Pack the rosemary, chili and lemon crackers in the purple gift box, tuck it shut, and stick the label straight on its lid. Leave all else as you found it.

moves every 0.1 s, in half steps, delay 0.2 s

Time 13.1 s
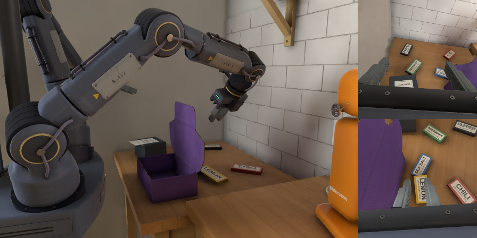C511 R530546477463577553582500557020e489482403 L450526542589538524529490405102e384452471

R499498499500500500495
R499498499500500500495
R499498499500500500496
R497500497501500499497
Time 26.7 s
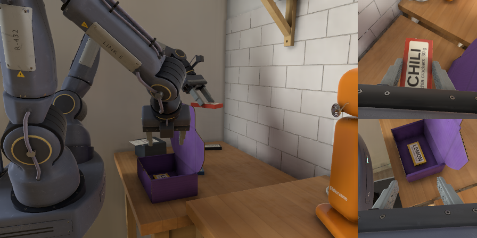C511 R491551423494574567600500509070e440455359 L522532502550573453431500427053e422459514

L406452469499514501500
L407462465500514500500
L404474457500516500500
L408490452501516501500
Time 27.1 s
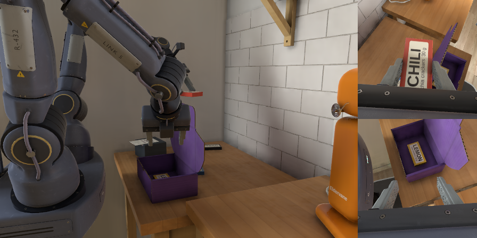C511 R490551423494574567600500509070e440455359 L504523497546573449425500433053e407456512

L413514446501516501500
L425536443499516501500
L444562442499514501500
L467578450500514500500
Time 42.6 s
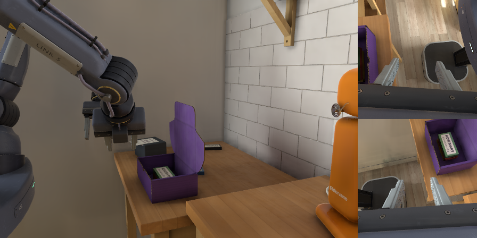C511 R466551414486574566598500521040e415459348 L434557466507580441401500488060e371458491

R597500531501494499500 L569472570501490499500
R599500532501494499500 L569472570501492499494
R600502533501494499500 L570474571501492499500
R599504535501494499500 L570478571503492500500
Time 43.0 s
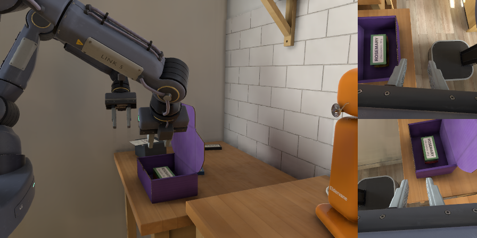C511 R488551420482574565596500527031e432468357 L450551481511581442402500481032e379462493

R595504536501494499500 L567480568503492500500
R586504537501494499500 L567482566500492500500
R568504530501496499500 L569490570500492500500
R546502521501498499500 L570498571501490499500
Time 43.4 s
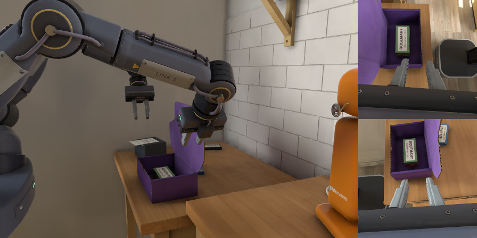C511 R510552428478573564595500532031e449484367 L466547497514581444403500475032e390469497

R523500511 L567512568501490499500
L562524563501492499500
L547528549501494499500
L529522530501496499500
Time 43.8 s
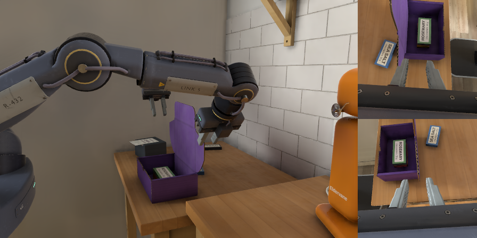C511 R519553432477573564594500534031e457498374 L481548513517582445405499469032e404483502

L513510515
L503502503
hold
hold
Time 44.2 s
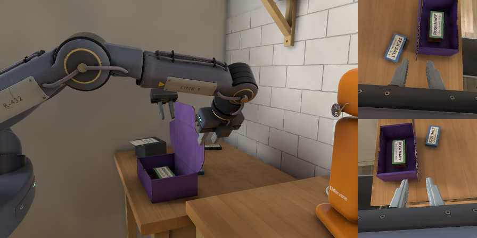C511 R519553432477573564594500533031e457498374 L488552519519582446406500467032e411497506

R492516514 L504518484
R484536532 L508540471
R483544539 L510548466
R484540534 L509544467
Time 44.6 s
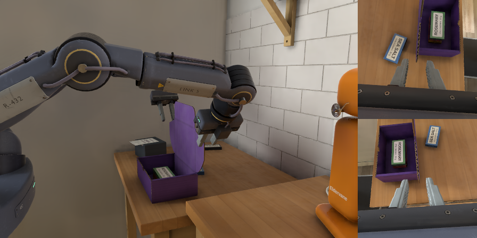C511 R518556434477573564594500533031e457498374 L488555517519582446406500467032e411497506

R485532530 L508538471
R488524522 L505528480
R492514512 L501514487
hold
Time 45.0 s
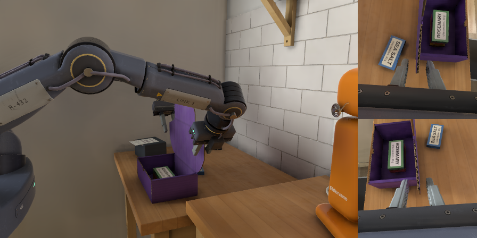C511 R515564442477573564594500533031e457499378 L491565510519582446406500467032e413497504

hold
R499496499500500500468 L499498499500498500468
hold
hold
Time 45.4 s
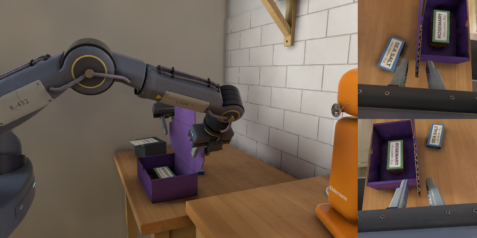C511 R515565442477573564594500533031e457500378 L491566509519582446406500467032e413497503

hold
hold
hold
hold
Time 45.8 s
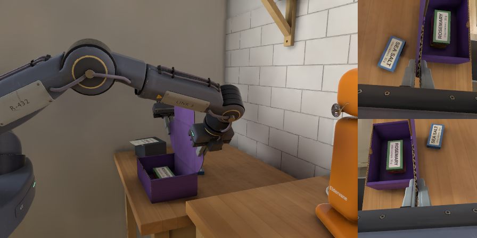C511 R515565443477573564594500533002e457500378 L491566509519582446406500466003e413497503

hold
R496498499500506500500 L494498497500494500500
R491498497500516500500 L493498496500486500500
R489498498500526500500 L490498493500476500500
R486498498500532500500 L488498492500468500500
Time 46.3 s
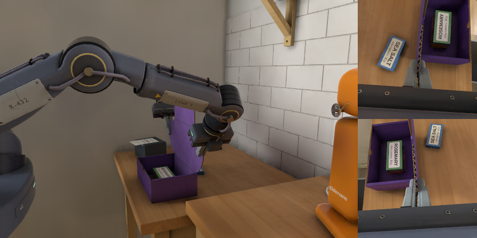C511 R515565442480573565595500530002e457499378 L491566509521582447407500463002e413496503

R484498499500534500500 L487498491500464500500
R486498500500534500500 L487498491500464500500
R486498500500536500500 L488498489500464500500
R486498500500536500500 L490498488500464500500
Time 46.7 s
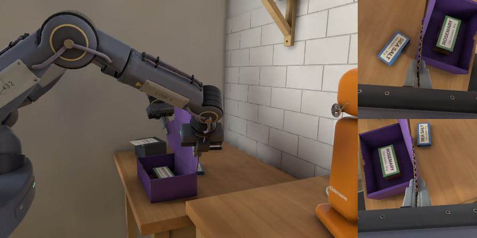C511 R512565442496573568600500506002e451488374 L488566508534582454419500442002e407486501

R485498502500536500500 L490498488500464500500
R486498503500536500500 L490498488500466500500
R486498503499536501500 L491498486499466501500
R487500505500536500500 L492498485499464501500
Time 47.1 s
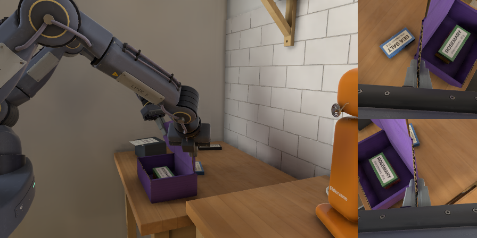C511 R509565442517573566597500475002e443477372 L486566506547582466440501420002e399475496

R487500505501534499500 L492498485501464499500
R486500506501534499500 L492500485500464497500
R486500506501534499500 L492500485500466497500
R485500508503534497500 L492500485501466496500
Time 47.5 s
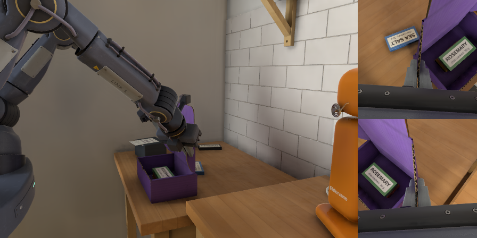C511 R507565443533572561588499453002e438473373 L485566504554581478462501408002e396471492

R485502508503534494500 L494502483501466493500
R485502508504534493500 L494502483500466492500
R486504506505532494500 L494502483500468492500
R486504506505534494500 L494502483501468490500
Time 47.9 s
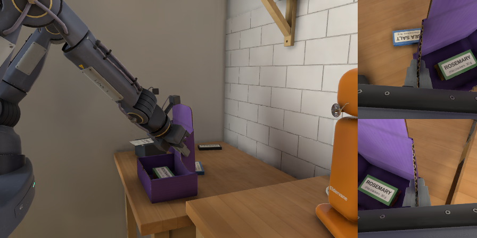C511 R504566444551570550572497431002e435470375 L483567501561579495488503401002e393466487

R485504505507532493500 L494504483500468489500
R483506506508530491500 L494506483501470487500
R483508506508530488500 L492508485501470484500
R483510506509530487500 L491510486501470482500
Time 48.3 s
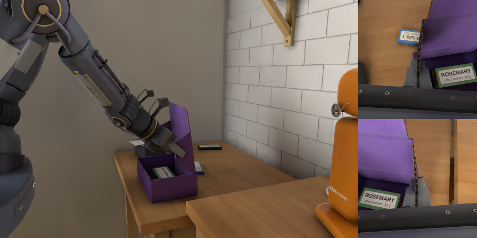C511 R501567446568563537550498413002e438473375 L482568497567573514517503401002e391465487

R482512505512526487500 L490512488501474479500
R483514501511522485500 L488514489502478477500
R483518498509514484500 L487518491506486473500
R483522495509508481500 L487520493510494469500
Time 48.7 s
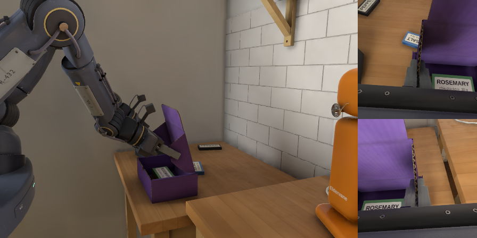C511 R498569447581552528532501405002e441477380 L480569495573563527535500406002e392469494

R483526495508502480500 L487524493512498467500
R484528493506500481500 L489526495513500466500
R486530492505498483500 L490526496513502468500
R488530492502496483500 L490526496513504471500
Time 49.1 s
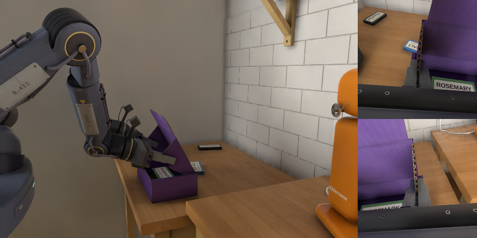C511 R495573446590532528528504404002e446485388 L478573493584541534539497408002e400479500

R491526495500496489500 L493524496512504478500
R493522496498498496500 L494518497508502486500e525552515
R496514496499500501500 L497512497e509528511
Le502510504
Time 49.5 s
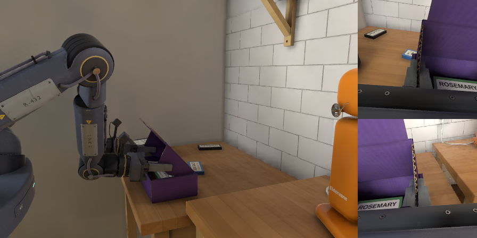C511 R493577445594515531531503405002e451498396 L475577493592517536537498407002e413497504

hold
hold
R499508499496500507516
hold
hold
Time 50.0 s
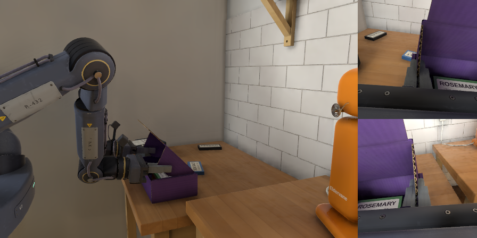C511 R492578445594514531531503405002e451499397 L475578493592516536537497407002e413498505

hold
hold
hold
R496498496
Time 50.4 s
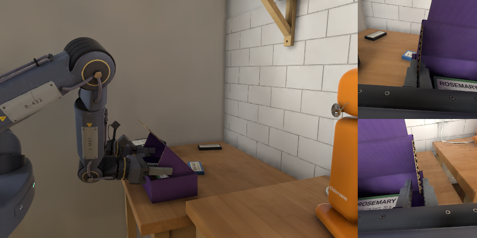C511 R492579445594517531531502405018e451498396 L475578493592516536537497407002e413498505

R478494491
R460490484
R434486477
R416480473500498500497
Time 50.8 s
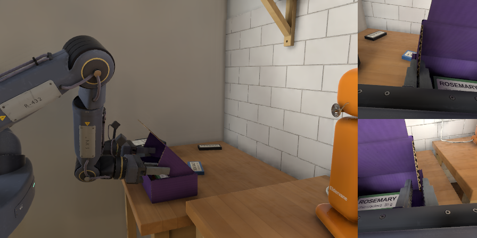C511 R489578444594517531531502405018e450498396 L475578493592516536537497407002e413498505

R420462489501490499500e480472509
R437442506501482496500e472454498
R456424527503474494500e467438477
R469412542504468493492e463428457
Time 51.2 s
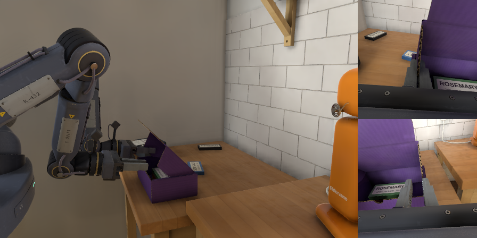C511 R473571441592517536536503407016e448494397 L475578493592516536537497407002e413498505

R475408548504466493500e459426445
R475408548504466493495e457430438
R478414550504464493500e460442438
R488428554504464493500
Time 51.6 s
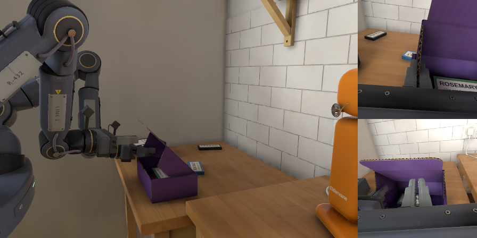C511 R466552450581511557557502418000e440478389 L475578493592516536537497407002e413498505

R516452565504466493500
R538484568504468493500
R533516550503478494500e545540498
R515536522501488499500e550548503
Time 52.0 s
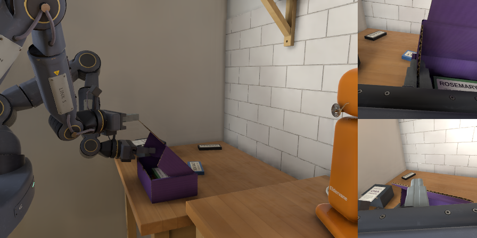C511 R467539464564505576576501435000e434470378 L475578493592516536537497407002e413498505

R496540504e538542509
R484538493
R483544492
R487548493 L499506499499502504500
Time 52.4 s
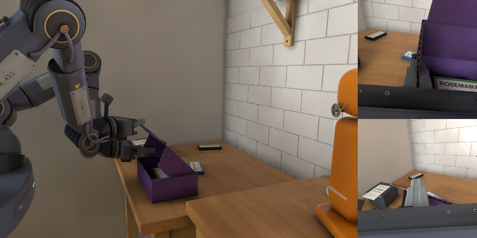C511 R469546468558503582582500442000e442478378 L475578493592516536537498407002e413498505

R493550496
R497548497
R506546500
R511544502e518536522
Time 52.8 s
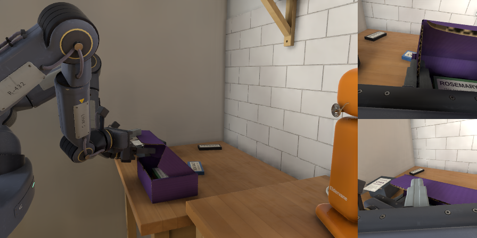C511 R466555467558503582582500442000e447485382 L475578493592515536537498407002e413499505

R520540505e515532516
R524534506e513530512
R521524506
R514514505
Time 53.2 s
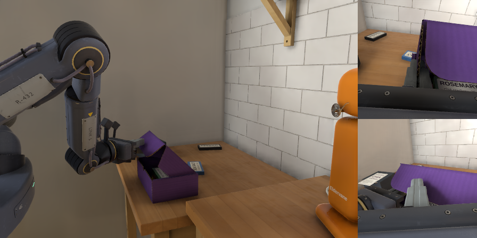C511 R469563468558503582582500442000e451492386 L475578493592515536537498407002e413499505

R499500499
R486488495
R478476491
R478472491
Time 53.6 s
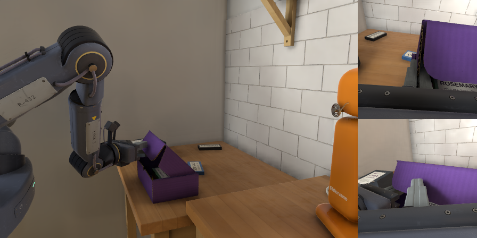C511 R469564469558504581582500442000e452493387 L476578493592516536537498407002e413498505

R486482495
hold
hold
hold
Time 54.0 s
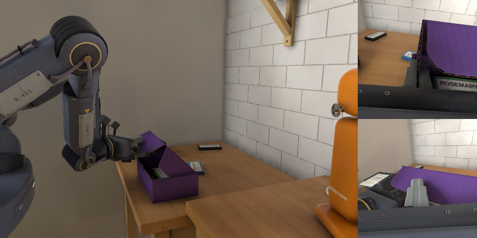C511 R467560468558504581581500442000e450490385 L475578493592515536537498407002e413499505

L499506499499502504515
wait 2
R499498499
L499498499499500501500
L499498499
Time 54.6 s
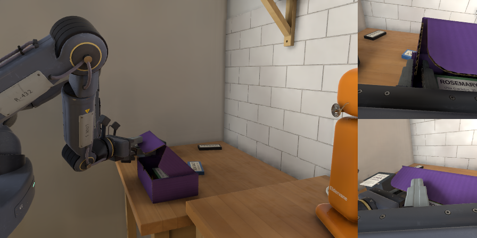C511 R467560468558504581581500442000e450490385 L475579493592517535536498407017e413499505

L491498495
L476498491
L458498483e492514523
L446496479e494520524
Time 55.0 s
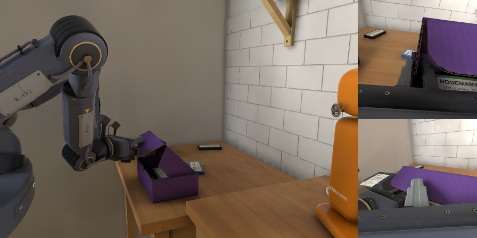C511 R466560468558504581581500442000e450490385 L475579492592517535536498407017e413498505

L444496483500504500500
L452496490500510500500
L466498507501518499483
L487498523501528499500e446484546
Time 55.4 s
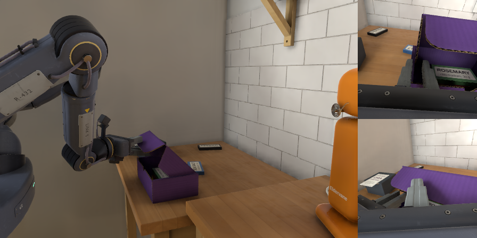C511 R466560468558504581581500442000e450490385 L464578489592518534535498406017e411500509

L505500527503532500500e437480550
L522502518503532500500e450484536
L529506508503528500500e466494528
L526514502501522501500e478508523
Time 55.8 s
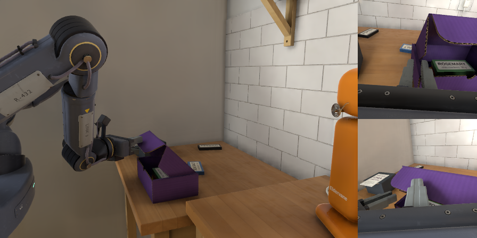C511 R466560468558504581581500442000e450490385 L461578492597517516517499401006e402498517

L518516498501514501500
L507518496
L500514494500502500500
L498508496
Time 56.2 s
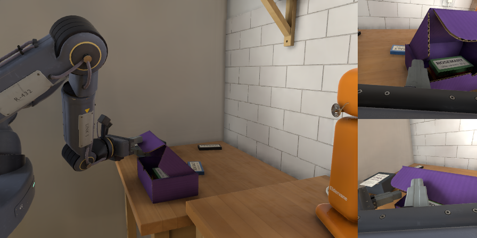C511 R466560468558504581581500442000e450490385 L467581494598517500500500400000e397498521

hold
R499500499
hold
R501504499
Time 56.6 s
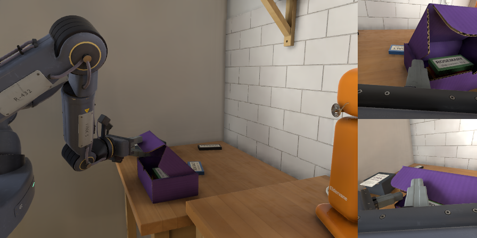C511 R466560468558504581581500442000e450490385 L467582493599516500500500400000e398500522

R506512500500498500500
R508520500
R510524501500498500500e507518510
R511526502
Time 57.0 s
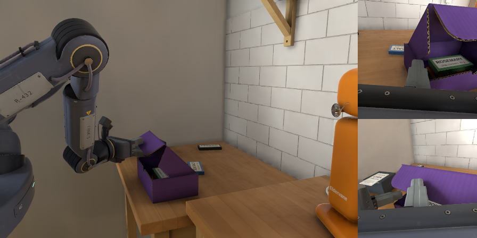C511 R467562468557504582582500443000e451491385 L467582493599516500500500400000e398501522

R510524501
R508524500
R506526500
R504526498
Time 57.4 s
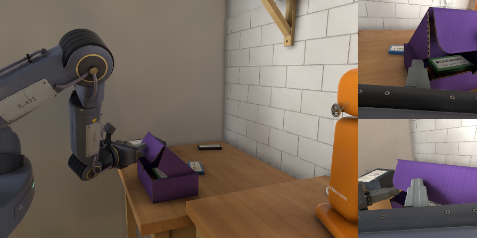C511 R469567469556503583583500444000e453496387 L467582493599516500500500400000e398501522

R501526499
R498526496
R496524496
R496526496
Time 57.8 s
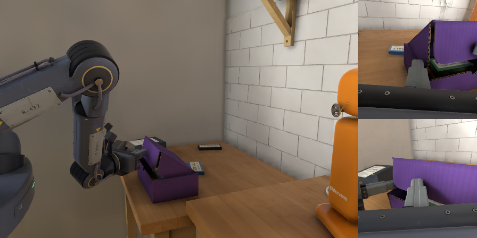C511 R470573469556503583583500444000e455501389 L467582493599516499499500400000e398501522

R494524495e503522514
R494520495
R496516496
R491508495
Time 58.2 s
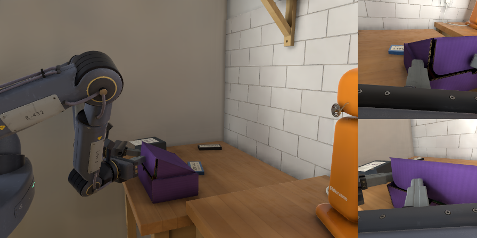C511 R468578468556503582583500444000e456506391 L467582493599516499499500400000e398501522

R481498491
R478480491493500504500
R487456496482500511500
R494442500472500518500e451380468
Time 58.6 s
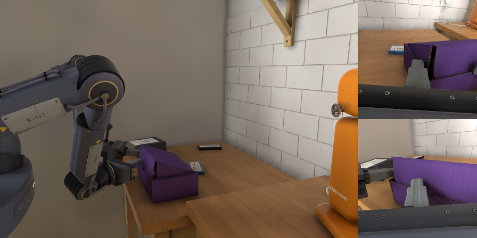C511 R465579467557505582582500443000e457508392 L467582493599516499499500400000e398501522

R497436500470500521500e432368458
R506444503470500521500
R520460508468500522500
R537478513468500522500
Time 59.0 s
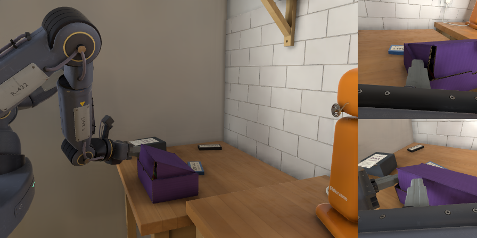C511 R465567467555528579582500443000e447486385 L467582493599516499499500400000e398501522

R552496518470500521500
R546518518474500516500
R523542511483500512500
R506556503490500507500
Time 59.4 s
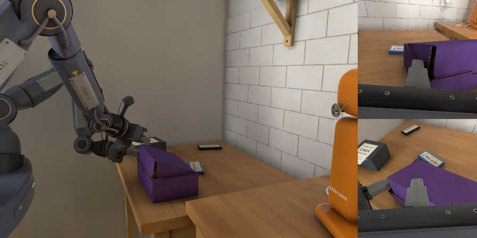C511 R474564471548553569582500443000e436472381 L467582493599516499499500400000e398501522

R500558497493500504500
R497552494
R496544496497500500500
R494534497e513520518
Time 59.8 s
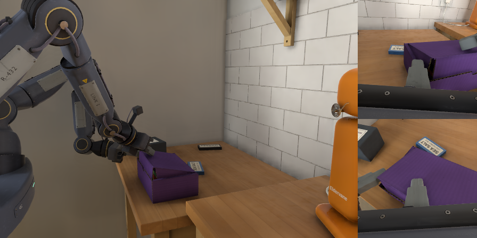C511 R475575472545561565582500443000e438476387 L467582493599516499499500400000e398501522

R497524497e510516512
R497514497e509512505
R497506497e503506503
Re500502503
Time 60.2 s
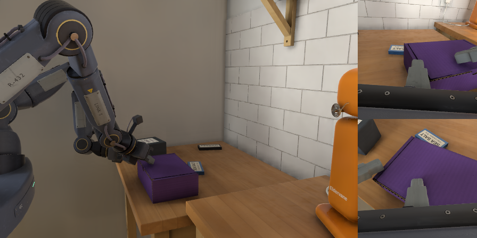C511 R475582472545562565582500443000e442481390 L467582493599516499499500400000e398501522

hold
R499500499
R499492499 L497498500
R499474499 L496482504
R507454493499496501500 L493464513504500504510
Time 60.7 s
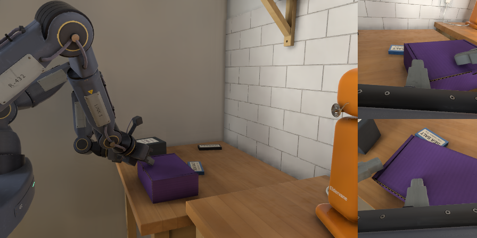C511 R475582472545562565582500443000e442481390 L467582493599516499499500400000e398500522

R519442482497488503500 L488452524511500505506
R533448471494478503500 L488460533520500508508
R544466462493470504500 L488482536527500512500
R554478454490466505500 L490496537532502516500
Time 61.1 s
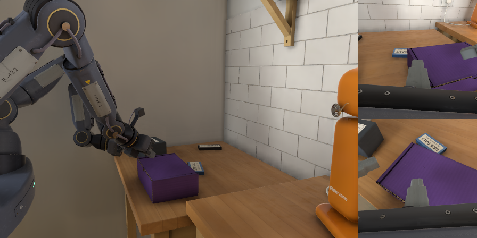C511 R477574470541563566585500447000e439476384 L466575497598519500499504400003e392491520

R554482454489466503500 L491500536532502516500
R555480453489464503500 L489500541533500514510
R551480454490466505500 L489500541533500514500e496476477
R544482459492470503500 L489500541533502514504e498476476
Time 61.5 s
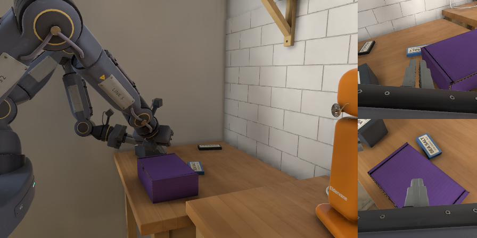C511 R488568461523569569595499469000e446480365 L464573505596529505497526404006e387482516

R527488471494480500500 L489498539532502513500e495480482
R516494482497488500500 L484498540533500514504
L481498537533500514500
L479498538533500514504
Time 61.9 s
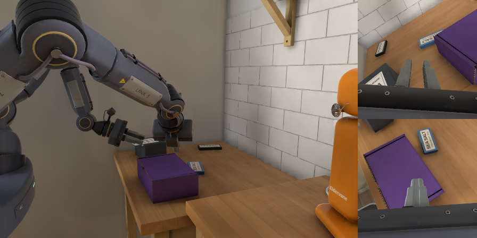C511 R498565452507574567599500490000e451487357 L462574514592537512492549413020e385477512

L477494536533500514500
L474494533533500514500
L473494529533502514500
L468494528533502514500
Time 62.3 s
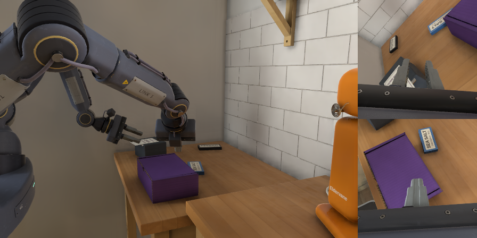C511 R499565452505574567600500492000e451488356 L458573523588542522485568428028e384473509

L465492525534500513500
L461492524534500513503
L462492520532500513500
L462492517532500513500
